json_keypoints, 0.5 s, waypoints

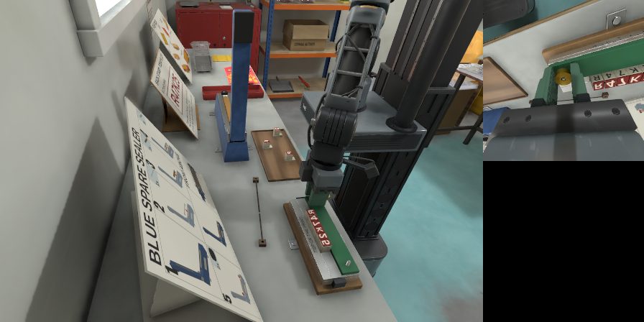R 282 413 59, 0 1 -100, 5 100 1, 23. Base. Camera 515 857 511, -9 -79 -61, -100 9 3
{"arm": {"points": [282.1, 412.0, 179.3, 281.4, 391.4, 59.2, 283.5, 434.5, 59.5]}, "base": [0.0, 0.0, 0.000]}

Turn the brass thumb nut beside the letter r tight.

{"arm": {"points": [282.8, 410.9, 179.3, 273.9, 408.4, 59.3, 292.6, 416.2, 59.4]}}
